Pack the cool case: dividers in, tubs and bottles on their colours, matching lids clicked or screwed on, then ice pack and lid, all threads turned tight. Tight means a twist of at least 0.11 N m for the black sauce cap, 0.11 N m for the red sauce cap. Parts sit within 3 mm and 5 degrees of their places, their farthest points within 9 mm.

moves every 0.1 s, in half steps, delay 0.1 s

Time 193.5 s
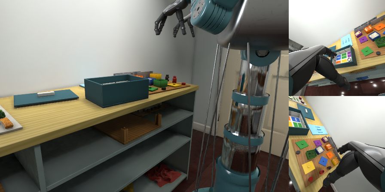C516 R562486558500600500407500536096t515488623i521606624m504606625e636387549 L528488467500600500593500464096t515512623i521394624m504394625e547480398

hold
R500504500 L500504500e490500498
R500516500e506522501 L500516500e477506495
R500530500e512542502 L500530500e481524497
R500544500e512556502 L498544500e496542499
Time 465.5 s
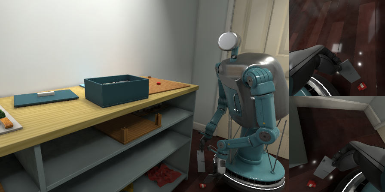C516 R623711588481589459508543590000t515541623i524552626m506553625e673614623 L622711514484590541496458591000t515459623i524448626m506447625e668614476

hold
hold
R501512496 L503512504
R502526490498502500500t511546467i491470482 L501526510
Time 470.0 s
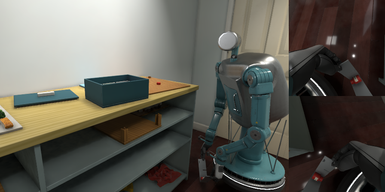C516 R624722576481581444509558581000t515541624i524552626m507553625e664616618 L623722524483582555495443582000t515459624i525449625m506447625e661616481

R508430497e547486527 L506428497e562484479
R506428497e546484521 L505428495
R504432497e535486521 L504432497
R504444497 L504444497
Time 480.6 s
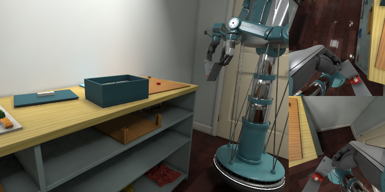C516 R614524583481580444509559581000t515541624i524552626m506553625e678484633 L613525532483581556495443582000t515459624i524449625m506447625e674485476

R427498553 L429498553e438486558
R427502553 L429500553e440480558
R429502553 L429502553e442474557
R431502553 L429502553e444470557
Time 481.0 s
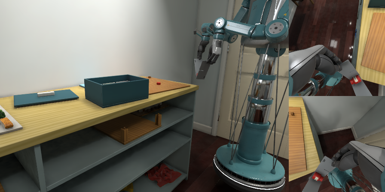C516 R601524593481580444509559581000t515541624i524552626m506553625e670481636 L600524541484581556495443582000t515459624i524449625m506447625e661482489

R436502548 L436502548e445466549
R442502543 L444502543e442462533
R452500533 L452502533e447462522
R462500528 L461500526e456466517
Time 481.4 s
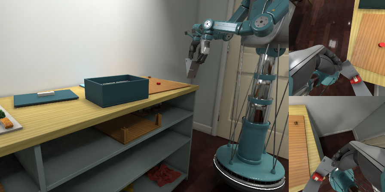C516 R587525603482580443509559580000t515541624i524552626m506553625e661477638 L587525552484581556495443582000t515459624i524449625m506447625e648475499

R473500520 L473498520e470472513
R484500513 L484498515e481480509
R493500505 L493500505
hold
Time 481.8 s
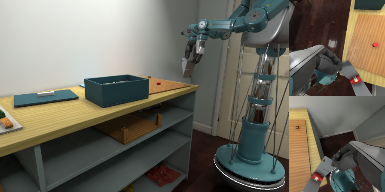C516 R581525608481580443509559581000t515541624i524552626m506553625e657474638 L580525557483581556495443582000t515459624i524449625m506447625e641469502

R500500500
hold
L500500500
hold
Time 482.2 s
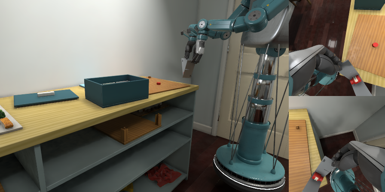C516 R581525608481580444509559581000t515541624i524552626m506553625e657474638 L580525557483581556495443582000t515459624i524449625m506447625e641469503

Lt509455470 B501502498
B502506496
B504512492
B507518488
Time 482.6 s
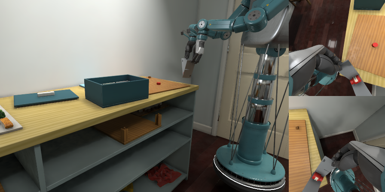C516 R581525608481580444509559580000t515541624i524552626m506553625e657474637 L580525556484581556496443582000t515460624i524449625m506447624e640469502

B509523484
B511527481
B513532478
B514537474
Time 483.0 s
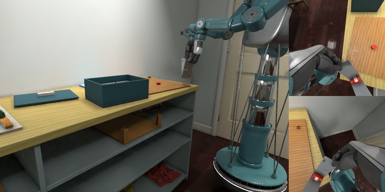C516 R580525604478580445513559580000t515541624i524552626m506553625e657474630 L576525552486581557499443582000t515460624i524449625m506447624e634469495

B516541471
B518545469
B520549466
B521552463
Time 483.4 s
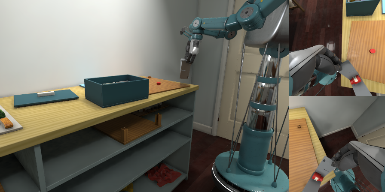C516 R577525595473580447521559578000t515541624i524552626m506553625e657474615 L569525544492581558508443582000t515460624i524449625m506447624e622469483

B523555461
B524558459
B525561457
B526563456
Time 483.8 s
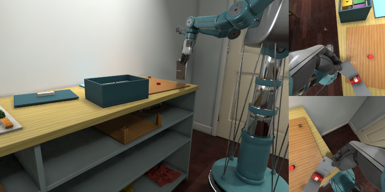C516 R572525585466580451530559575000t515541624i524552626m506553625e654474596 L558525536499581558518443580000t515460624i524449625m506447624e604469469

B527564455
B528565453
B528566452
B528567453
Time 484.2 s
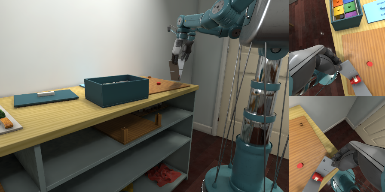C516 R566525575461580455539559571000t515541624i524552626m506553625e648474574 L546525528506581558527443577000t515460624i524449625m506447624e581469455

B528568453
B528567453
B528566453
B527565454
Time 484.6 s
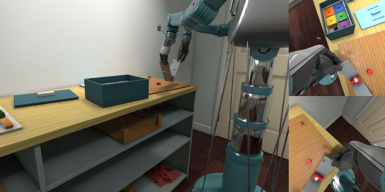C516 R556525564454580462550559564000t515541624i524552626m506553625e638474552 L528525521516581556540443572000t515460624i524449625m506447624e554469444

B527563455
B526561456
B525559458
B523557460
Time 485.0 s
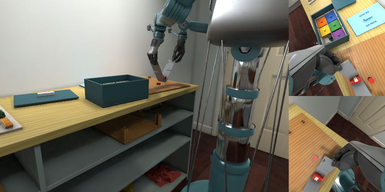C516 R547525556449580469558559556000t515541624i524552626m506553625e626474532 L513525517523581553549443566000t515460624i524449625m506447624e528469437

B522554462
B520550465
Rt510546468i490470481m499479487 B519547468
B517543470
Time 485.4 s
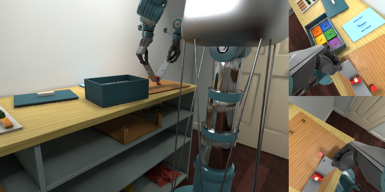C516 R538525550446580475564559549000t515541624i524552626m506553625e614474517 L500525515529581551556443560000t515460624i524449625m506447624e505469434

B515538473
B513534476
B511529479
B510524483
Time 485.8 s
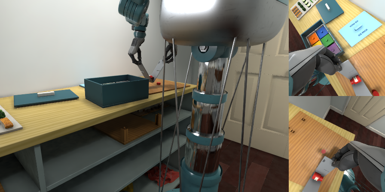C516 R532525547444580479568559544000t515541624i524551626m506553625e604474507 L492525515533581548560443555000t515460624i524449625m506447624e489469434

B508519487
B505515490
B503509493
hold
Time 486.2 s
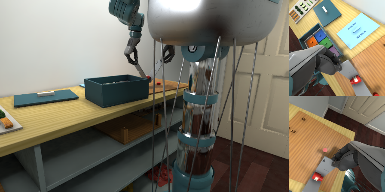C516 R529525546444580481570558541000t515541624i524551626m506553625e598474503 L487525516535581547563443553000t515460624i524449625m506447624e480469434

hold
hold
hold
hold
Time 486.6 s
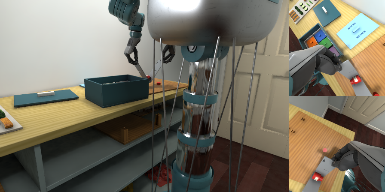C516 R529525546443580482570559541000t515541624i524551626m506553625e598474502 L487525516535581547563443552000t515460624i524449625m506447624e479469435

hold
hold
R500506500 L502506502
R500514500 L500514502e497496505
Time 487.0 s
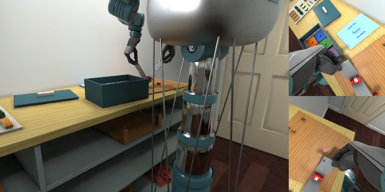C516 R529525546443580482570559541000t515541624i524551626m506553625e598474502 L487525516535581547563443552000t515460624i524449625m506447624e479469435

R502524500 L502522502e493492507
R502528502502500500500 L502528502e493490509
R502528502 L502528502500500500500e495492509
R502524502 L500522502e498494510
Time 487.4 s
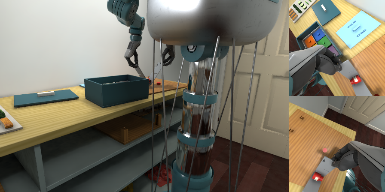C516 R529530546444581482570558541000t515541624i524551626m506553625e598475501 L487530516535581546563443553000t515460624i524449625m506447624e479467436

R502518502 L500516502e499496508
R500510500502500500500 L500512502498500500500e501492508
R500506500503500495500 L502508502497500505500e502490512
R500504500505500493500 L502502502497500507500e504488514
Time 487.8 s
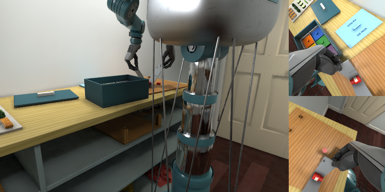C516 R529533546444581483570557542000t515541624i524551626m506553625e597475501 L487534516534582546563444553000t515460624i524449625m506447624e479466437

R500502500505500493500 L502502500495502507500e504488514
R500500500505500493500 L500500500495500507500
R502500502 L498500498497500505500
R503500504 L495500497498500502500e492492503
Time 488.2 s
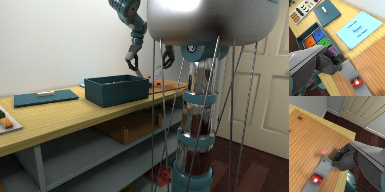C516 R529534546448584486573552544000t515541624i524551626m506553625e596475501 L487534516530585543566449555000t515460624i524449625m506447624e479463440

R505500503 L493502497e486492502
R505500503 L493500497e486494502
R505500503 L495500497e490496500
R505500503 L497500496e492496499
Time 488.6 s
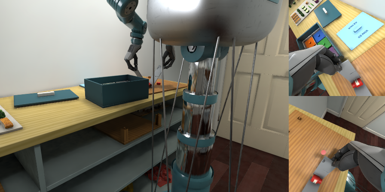C516 R530534547448585486573552544000t515541624i524551626m506553625e596475501 L486534516530585543566449555000t515460624i524449625m506447624e477462440

Le492496501
L498500498
R502500502
L498500498e492492503
